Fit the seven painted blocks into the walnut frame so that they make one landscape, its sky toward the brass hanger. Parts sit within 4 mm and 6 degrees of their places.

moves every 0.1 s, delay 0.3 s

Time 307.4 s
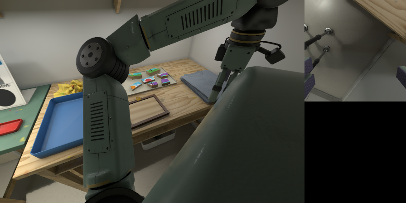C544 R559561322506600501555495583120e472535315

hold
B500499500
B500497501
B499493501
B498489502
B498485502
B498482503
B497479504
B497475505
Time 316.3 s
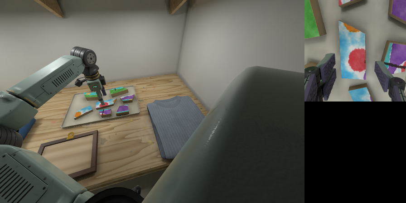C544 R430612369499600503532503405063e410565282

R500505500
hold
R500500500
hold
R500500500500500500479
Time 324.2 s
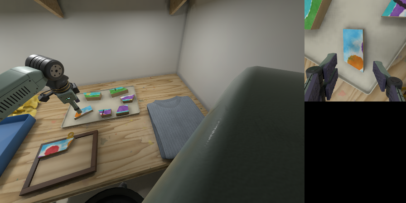C544 R404607350489598516561519423057e402560255

R499517501499500499500
R500511500500500500500
hold
R500502500
hold
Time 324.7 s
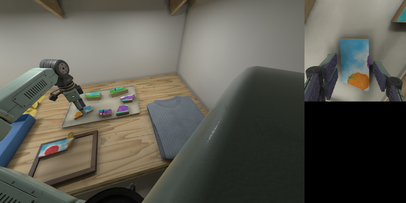C544 R403619354501600500561499421057e403566264

hold
R500500500500500500479
hold
hold
hold
hold
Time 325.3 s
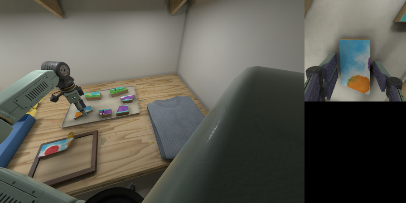C544 R403620354500600500561500421055e403566264

hold
hold
hold
R500498500
R500492500
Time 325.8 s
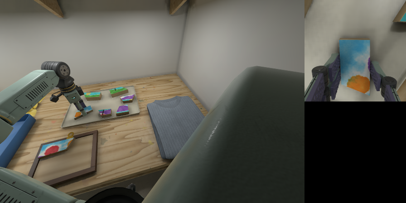C544 R403620354500600500561500421046e403566264

R501484498
R504472491500502500500
R508465480500505500500
R515471464501508500500e496489466
R521485451501511500500e494496453
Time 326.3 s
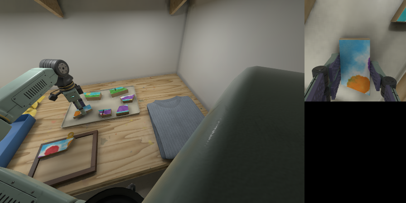C544 R403615354500600500561500421046e403562263

R523495443500512500500e495500447
R523499443499513500500e498502449
R523502444498513499500e500505451
R521505449498511498500e502508457
R517511460498509498500
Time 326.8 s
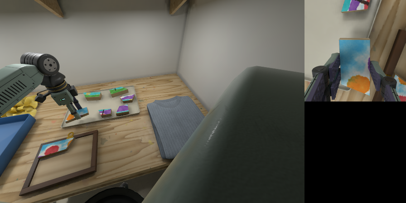C544 R413605331498600502546503411046e401559239

R513516471498507499500
R508516484
R503512493
R500507498500501499500
hold
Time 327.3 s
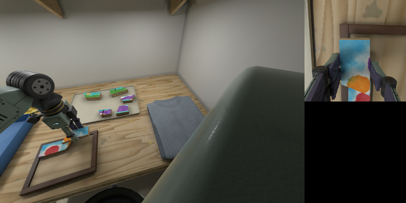C544 R421610310499600500531500405046e402564222

R500500500500500500500
hold
R500500500
R500503500
R499505500
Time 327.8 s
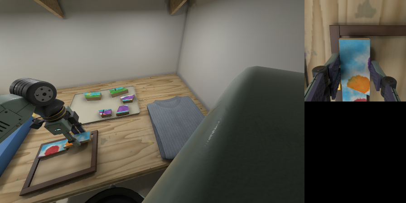C544 R422613309500600500530500405046e402565222

R499506500
R500506500
R500505500
R499505500
R498505500
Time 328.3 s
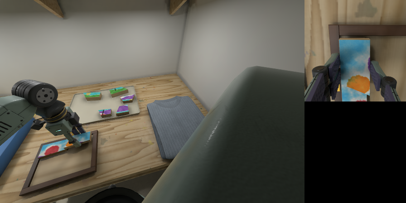C544 R421615309500600500530500405046e402566221

R499505500
R500505501
R502504503
R502503504
R501502502
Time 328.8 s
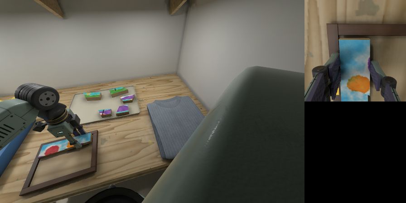C544 R421617309500600500530500405046e402567221

R500502501
hold
hold
R500501500500500500516
hold
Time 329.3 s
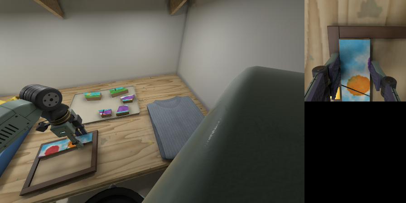C544 R421619310500600500530500405046e401567222

hold
hold
R500499500
R500494500
R500486500
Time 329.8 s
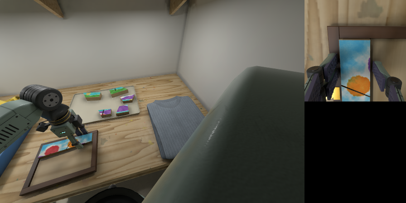C544 R421619310500600500530500405062e401567222

R502473503501500500500
R504461508503501501500e502485506
R509460521507503504500
R515467533511505506500
R521479544515506508500
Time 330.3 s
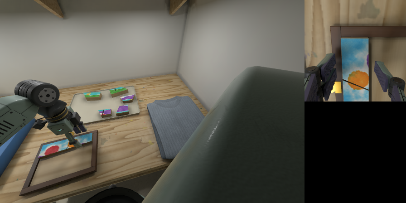C544 R422610311500600501530501405062e402563224

R524491549517507510500
R522498546516506509500
R518501538514505508500e499500521
R513501526510504506500e498504515
R508501516506502503500e499502510
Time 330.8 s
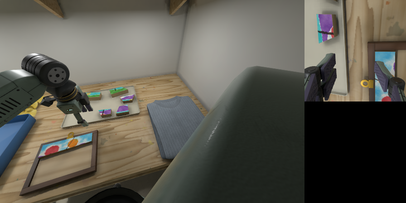C544 R432598331487596525518527405062e402556236

R504501508504501501500
R501501503
hold
hold
R500503502496500499491
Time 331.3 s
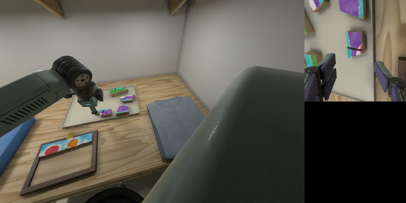C544 R437599341482591538512540409062e402557241

R500506506492500497500
R499513513486500494500
R498519517481500491500
R499525518479500490500
R499529516481500490500
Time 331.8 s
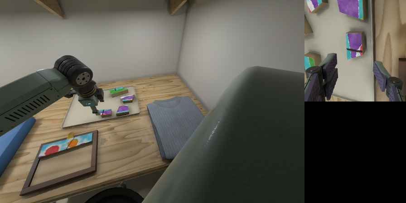C544 R436600343485594531513533406053e402557248

R499528511488500494500
R500523505495500498500
R501516501
R500510500500500500500
R499505500
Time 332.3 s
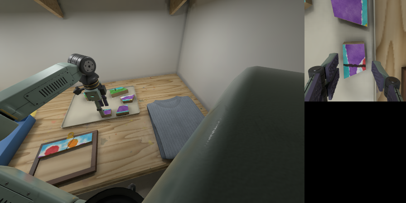C544 R436614350500600501515501401053e404561266

hold
hold
R500500500500500500479
hold
hold
hold
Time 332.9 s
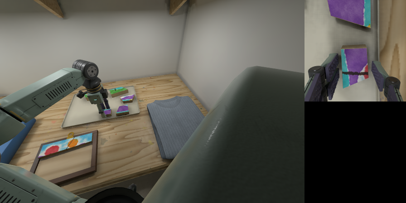C544 R436618351500600500515500401053e404563266

hold
hold
hold
hold
R500498500
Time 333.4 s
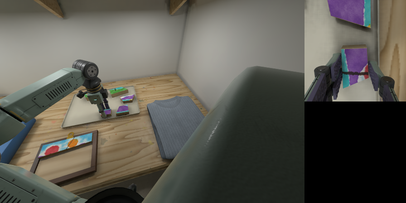C544 R436618351500600500515500401042e404563266

R500492500
R499483499500502500500
R495472492501511500500
R490466484501521501500e498492483
R486473477502531502500e494500475
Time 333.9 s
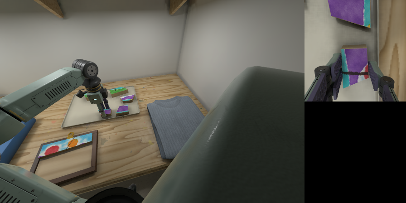C544 R436616351500600500515500401041e404562266

R484485474503537503500e492507469
R482493472503540504500e492510466
R481496471502540506500e495503462
R482498471501540506500e498497461
R482499471500540507500e499501463
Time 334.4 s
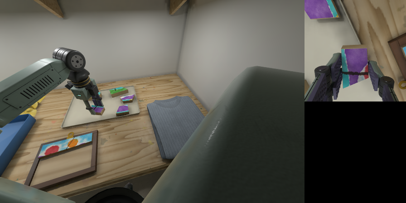C544 R429603340498600505466504406041e401561252

R482499472499540506500e499507466
R481499471498541506500e503499464
R482500470496541506500e504498465
R482500470495541505500e504502469
R482501471494540503500e506499470
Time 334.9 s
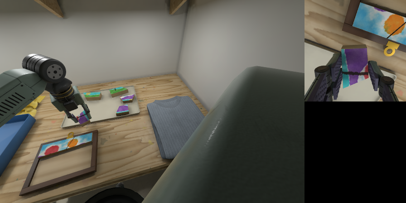C544 R419602325492599511412498453041e401562232

R482501471493540502500e507498472
R482501470493541502500e509495472
R482501471494541500500e508499475
R483501471494540499500e510494476
R483502471494540498500e509497478
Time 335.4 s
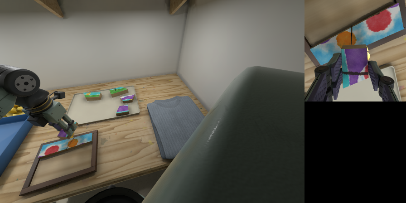C544 R410602309492599508404490526041e404561216

R483504471495539498500e509499479
R484507474496536497500e508501481
R486511478497531498500e506506484
R490513484498524499500e505505487
R494514490499515500500e505499491
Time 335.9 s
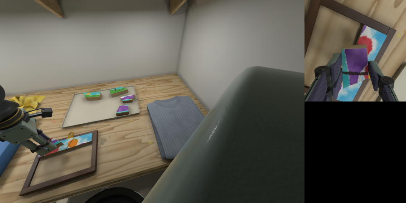C544 R400604294498600502446497584041e409561204

R497512495500507500500e505494493
hold
R500502500
R500500500
hold
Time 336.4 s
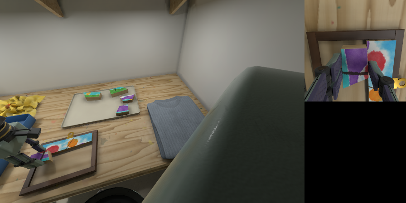C544 R396610288500600500474500596041e411561200

hold
R500502500500501500500
R500505501
R500506501500501500500
R500506501
R500505501
R499505502
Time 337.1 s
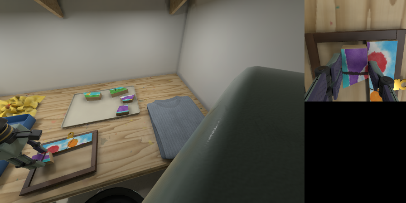C544 R396611288500600500475500597041e411562199

R499505501
R500505500
R499505500
R497504500
R498503500
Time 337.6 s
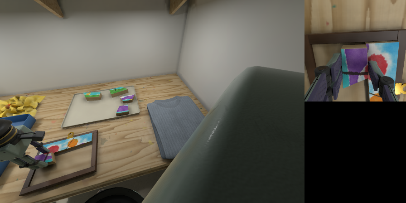C544 R396614289500600500475500597041e410563200

R499502500
hold
hold
R500501500500500500527
hold
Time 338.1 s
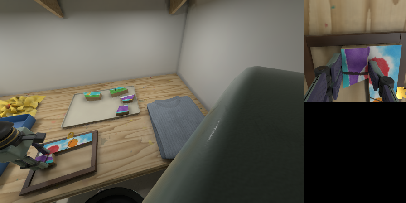C544 R396616289500600500475500597041e410564200

hold
hold
hold
hold
R500496500
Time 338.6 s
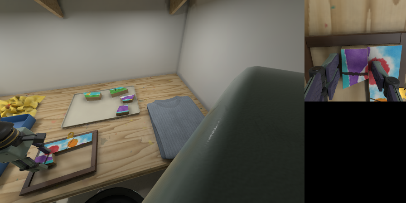C544 R396616288500600500475500597061e410564200

R500489500
R502478503501500500500
R507465508502500501500
R515460518505501504500
R527466532509501509500
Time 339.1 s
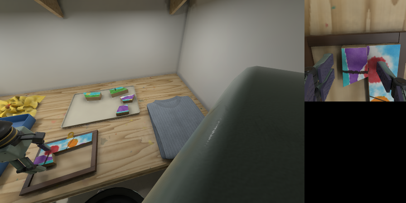C544 R396614289500600500475500597069e410563200

R535479542512501512500
R539489547513501513500
R542495549513501512500
R543498549512502508500e487498536
R542498549510502504500e483505545
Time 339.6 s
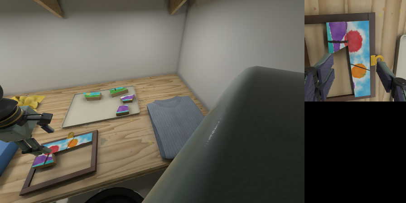C544 R408597303486598515478483596068e410553207

R541500548508502499500
R542501547506503496500
R543501547505503495500e492507557
R543502548503503494500e493513563
R544505549503503493500e499509561
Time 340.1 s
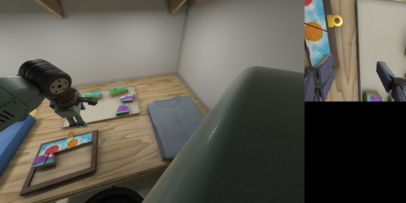C544 R430596329479592532482464592068e405550231

R543505548503503494500e506502556
R542505547504502495500
R538504543504502497500
R533503537505502499500
R526502530505501500500
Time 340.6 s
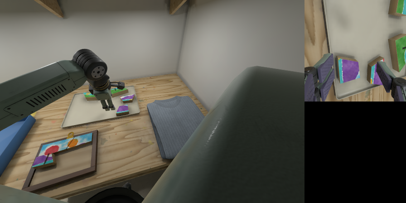C544 R454598354490592537483462591068e406553263

R516502519504500501500
R509501511
hold
R500500501
hold
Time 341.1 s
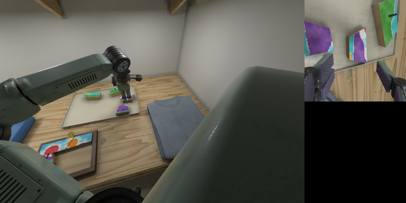C544 R468599369491590543484456588068e412551277

hold
R498503503497501499491
R496506507492500498500
R493512512484500497500
R491517516478500496500
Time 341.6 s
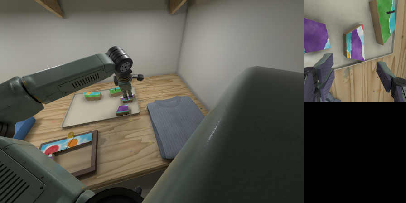C544 R468599370492590543484456588068e412552278

R490523519476500495500
R490526517478500496500
R493527511484500497500
R497524505493500499500
R499518502498500500500
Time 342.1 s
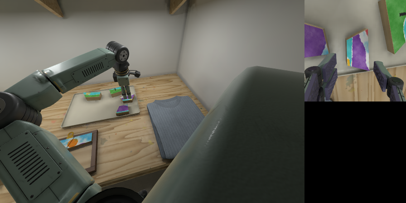C544 R464608378498599511482489598059e421558295

R500511501
R500505500
hold
hold
hold
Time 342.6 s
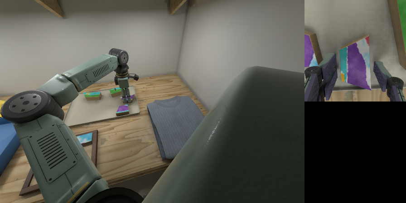C544 R463617380500600500482500598059e423562299

R500500500500500500479
hold
hold
hold
hold
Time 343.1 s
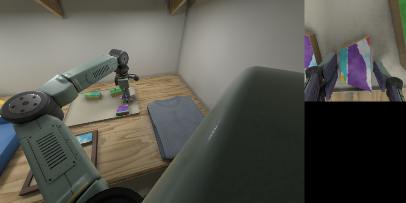C544 R462617380500600500482500598052e423562299

hold
hold
hold
R500496501
R500488501
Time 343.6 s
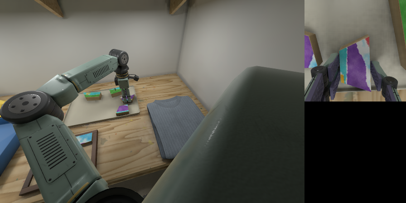C544 R462617380500600500482500598048e423562299

R497476494501500500500
R491464484503499501500
R482464469507499502500
R473475455512499504500
R467488445514498505500
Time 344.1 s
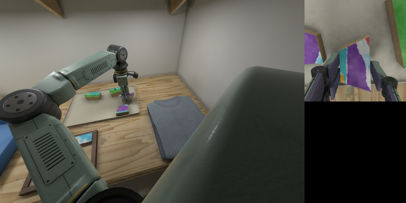C544 R461608377500600502482498598048e421557295

R466494442514498506500e468499420
R465496440512498506500
R466498440507498506500
R466500440500498504500
R465501439495498502500
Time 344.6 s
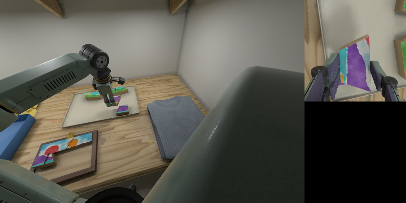C544 R444601350489596526481472594048e405553257

R466502440490498499500
R466504439486498495500
R468505442485498492500
R469505443486498491500
R474508451489499492500e510506463
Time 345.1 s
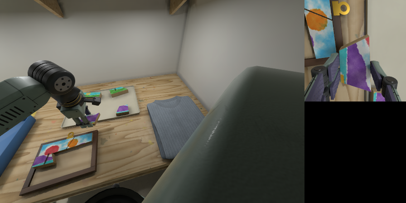C544 R426601318488598517478480596048e403557224

R478512460492499494500e513497467
R485513473495499496500e510498477
R492512486
R497509495
R499505499
